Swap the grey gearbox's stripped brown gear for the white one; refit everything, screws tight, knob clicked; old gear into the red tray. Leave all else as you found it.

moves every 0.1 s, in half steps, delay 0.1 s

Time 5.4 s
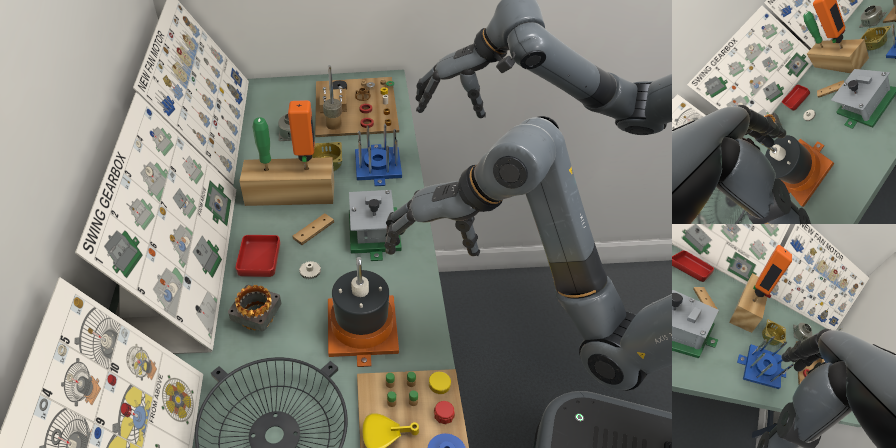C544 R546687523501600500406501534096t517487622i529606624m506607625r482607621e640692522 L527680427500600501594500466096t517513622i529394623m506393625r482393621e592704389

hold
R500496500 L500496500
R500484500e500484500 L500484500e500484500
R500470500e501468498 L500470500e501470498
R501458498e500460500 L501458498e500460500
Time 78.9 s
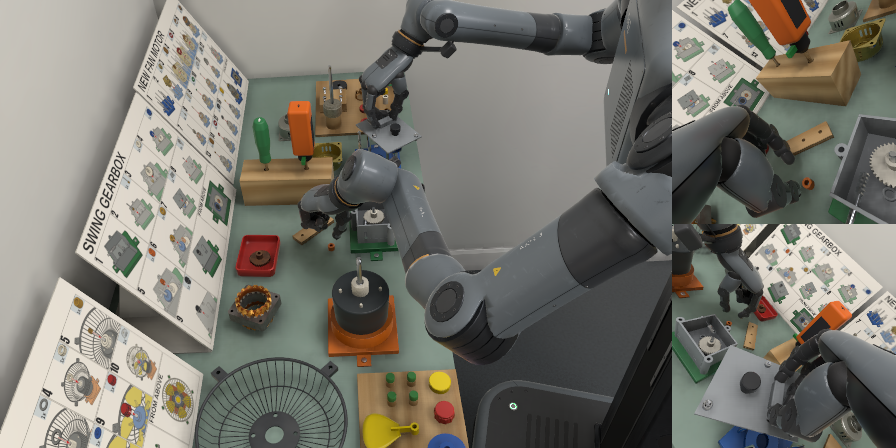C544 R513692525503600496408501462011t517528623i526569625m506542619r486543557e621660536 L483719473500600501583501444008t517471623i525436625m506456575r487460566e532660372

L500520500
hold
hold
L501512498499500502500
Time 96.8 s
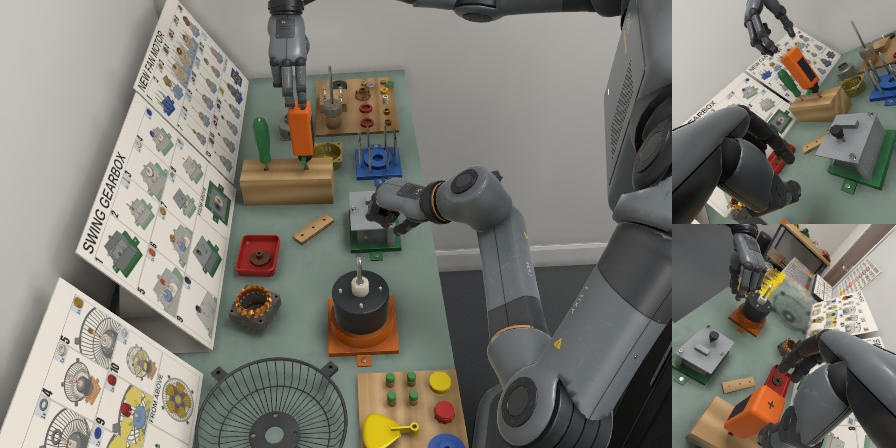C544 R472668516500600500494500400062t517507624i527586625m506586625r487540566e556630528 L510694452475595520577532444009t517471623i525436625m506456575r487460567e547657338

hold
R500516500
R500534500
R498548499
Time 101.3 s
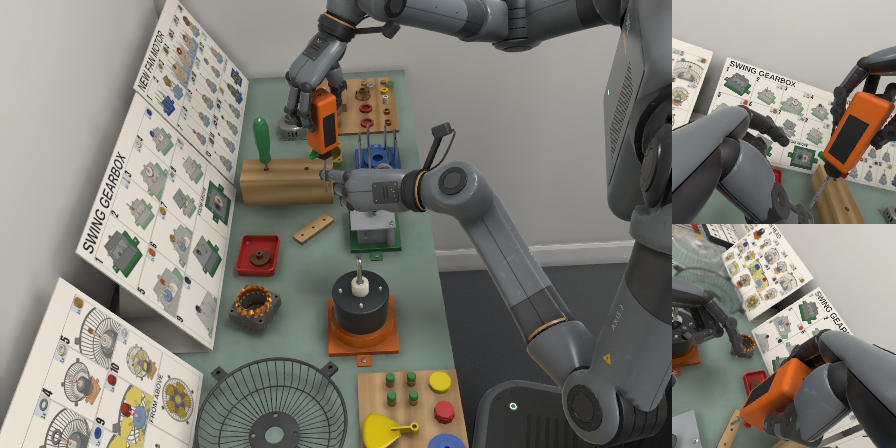C544 R484662482501600501418501443036t516520624i526572625m506572624r486543557e575650533 L494675462465548580593509535051t517500623i528409625m506456575r487460567e573677354

R513494464500526500500 L491488508521484493500
R510496475500518500500 L493490505515490497500
R506496487500510500500 L496496502510494497500
R502498494500504500500 L499498502
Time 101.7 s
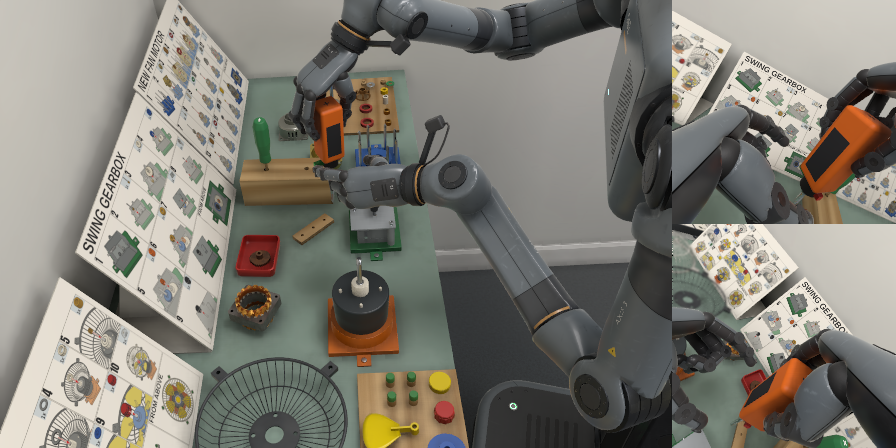C544 R486661476500600501410501455036t516520624i526572625m506572624r486543557e575652530 L492673463460539583590501544051t517500623i528409625m506456575r487460567e576679360

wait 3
R501498498
hold
R501498498t505533489
R501498498
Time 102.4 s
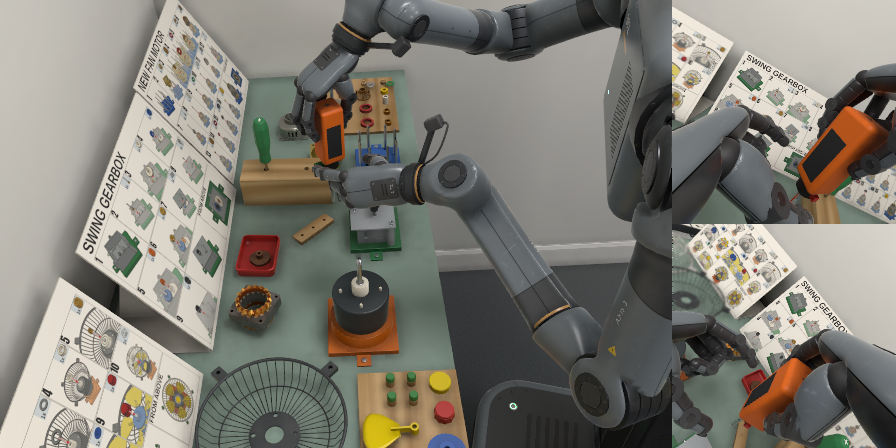C544 R486661476500600501410501456036t516520624i526572625m506572624r486543557e575652530 L492673464459539583590501544051t517500623i528409625m506456575r487460567e576679360

hold
hold
L494512511
L489524524
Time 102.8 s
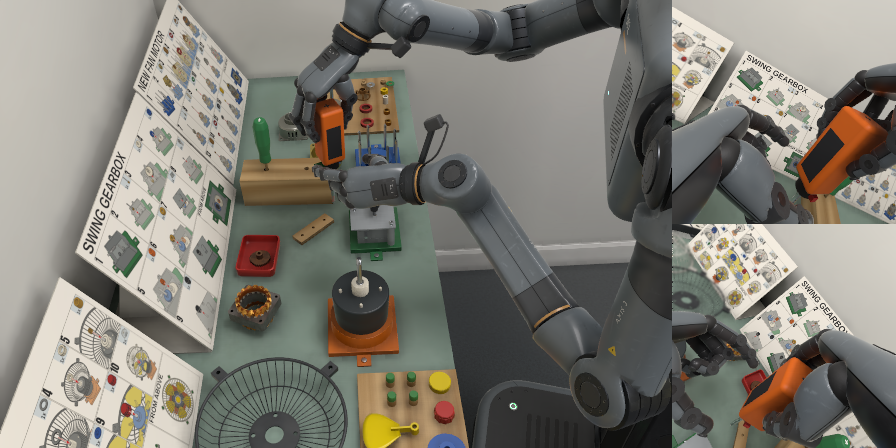C544 R486662476500600501410501456036t518520623i526572625m506572624r486543557e575653530 L492673464459539583590501544051t517500623i528409625m506456575r487460567e576679361

L485530534
L486528540
L494520533e486502524
L506512525
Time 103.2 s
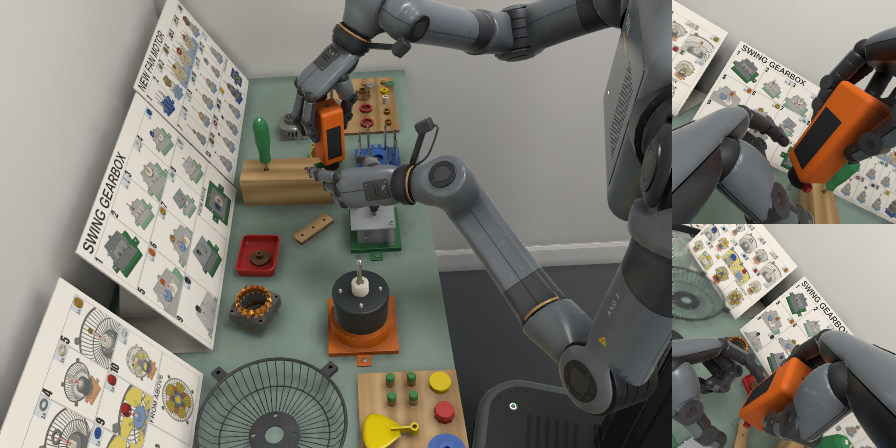C544 R486662476500600501410501456036t518520623i526572625m506572624r486543557e575653530 L488679472459539583590501544051t517500623i528409625m506456575r487460567e573680367

L516504515
L520500511
L513500506
hold
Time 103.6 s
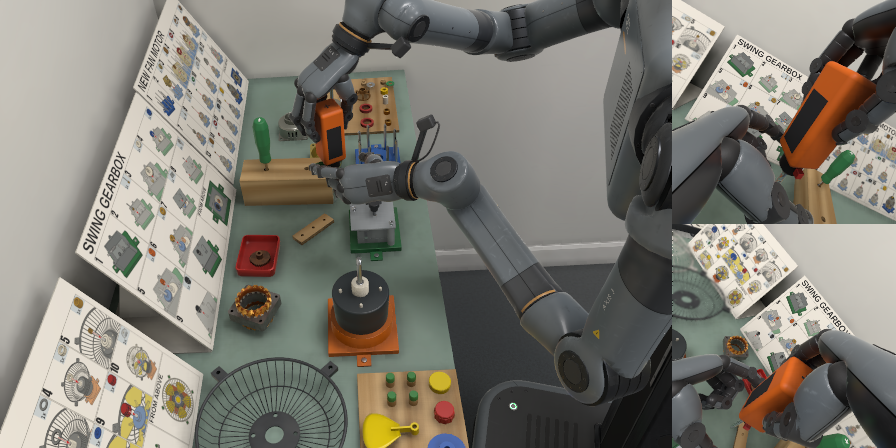C544 R487662476501600501410501456036t518520623i526572625m506572624r486543557e575652530 L491680475459539583590501544052t517500623i528406625m506456575r487460567e574681369

hold
L490494484i500502500
L484486469
L501476450
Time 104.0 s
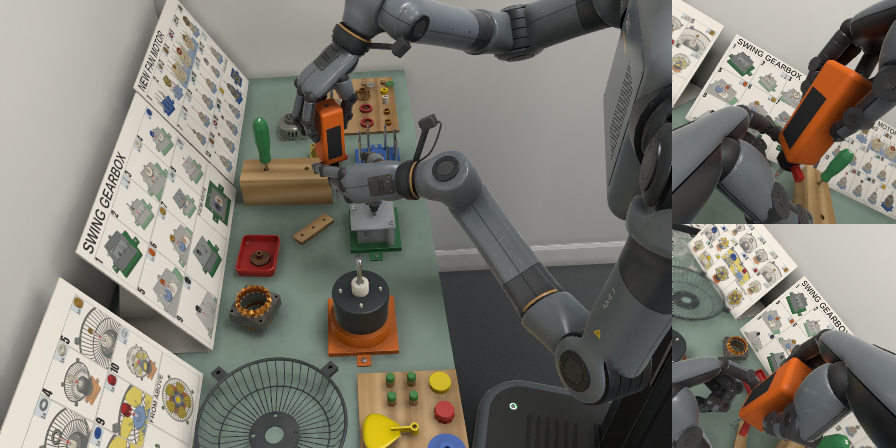C544 R486662476501600501410501456036t518520623i526572625m506572624r486543557e575653530 L490679473459539583590501544051t517500623i528408625m506456575r487460567e574680367

L523470439497502500500t500496500i500503500e518492442
R506498499500494500500 L523480452488508506500t500491500i499508500e501486444
R508498503500486500500 L514494476477516510500t500487500i499512500e482484455
R509502507500480500500 L512506489473518509500t500488500i499512500e471482462
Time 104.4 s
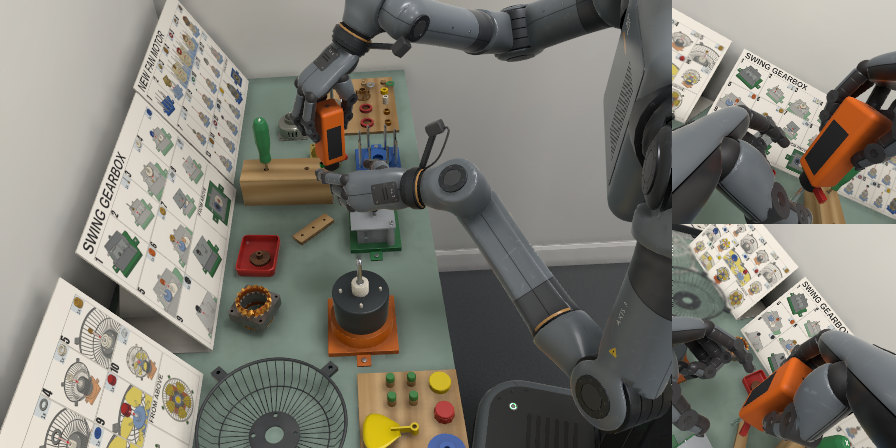C544 R487662476501600501412501453036t518520623i526572625m506572624r486543557e576652531 L493675462462543582592506540042t517494623i527414625m506456575r487460567e575678355

R510504510500474500500 L510512490471518510500t500489500i499512500
R511502509500472500500 L513514487471520510500t500491500i499512500
R512500507500474500500t502533489 L517516485471520510500t500493500i499512500
R513502506500474500500 L518516484471520510500t500492500i500505500
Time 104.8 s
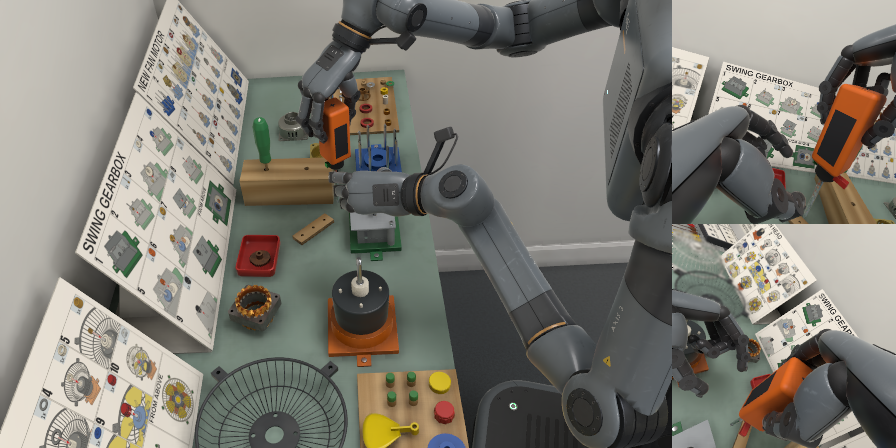C544 R489663478500600501423501437036t518520623i526572625m506572624r486543557e578651533 L496678460470558575595520523021t517480624i526430625m506456575r487460567e569673347

R512502507500472500500 L515514484471518510500t500501500
R511502509500472500500 L516516487470518509500t500497499i499506498m500500499r500500499
R511502509500472500500 L516518487470520509500t500499500i500502500m500500501r500501500e468470469
R511502509500472500500 L516516487471520510500t500496500m500500501r500500501e467468471
